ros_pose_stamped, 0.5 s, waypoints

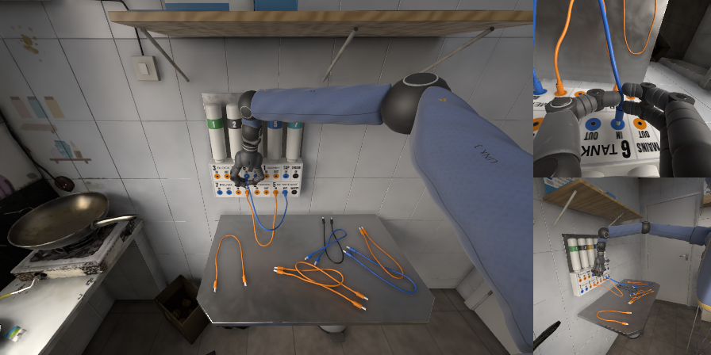R 860 196 298, 10 17 -98, -23 96 14, 0, tips 0 -13 158, 15 9 161, -15 11 159. Base. Head 7 31. Camera 148 10 772, 85 11 -52, 13 -99 0
pose: {position: {x: 0.8599, y: 0.1958, z: 0.2983}, orientation: {x: -0.111, y: 0.989, z: 0.078, w: 0.061}}
gripper: {position: 0.0003}
thumb: {thumb_x: 0.0000, thumb_y: -0.0132, thumb_z: 0.1584}
index: {index_x: 0.0152, index_y: 0.0086, index_z: 0.1607}
middle: {middle_x: -0.0152, middle_y: 0.0107, middle_z: 0.1590}
base: {forward: 0.0000, left: 0.0000, turn_left: 0.000}
head: {pan: 0.130, tilt: 0.537}

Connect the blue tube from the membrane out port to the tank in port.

pose: {position: {x: 0.8632, y: 0.1968, z: 0.2955}, orientation: {x: -0.111, y: 0.989, z: 0.077, w: 0.061}}
gripper: {position: 0.0000}
thumb: {thumb_x: 0.0000, thumb_y: -0.0093, thumb_z: 0.1562}
index: {index_x: 0.0152, index_y: 0.0041, index_z: 0.1584}
middle: {middle_x: -0.0152, middle_y: 0.0092, middle_z: 0.1585}
head: {pan: 0.129, tilt: 0.538}
